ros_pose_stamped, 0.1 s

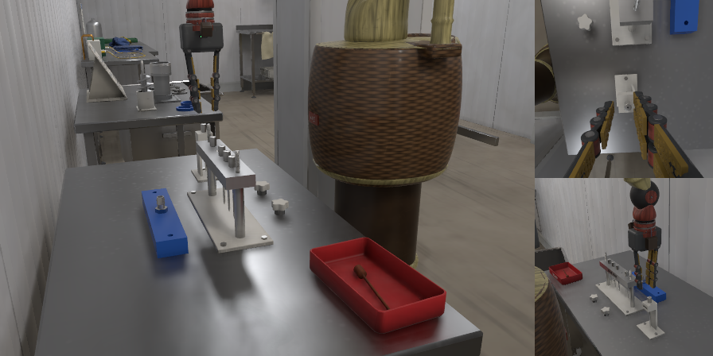R 488 31 186, 0 4 -100, 100 2 0, 28. Camera 690 1180 389, -28 -91 -32, -96 30 -2
pose: {position: {x: 0.4883, y: 0.0305, z: 0.1855}, orientation: {x: -0.701, y: -0.713, z: -0.013, w: 0.016}}
gripper: {position: 0.0282}

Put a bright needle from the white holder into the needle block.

pose: {position: {x: 0.4917, y: 0.0223, z: 0.1768}, orientation: {x: -0.701, y: -0.713, z: 0.000, w: 0.001}}
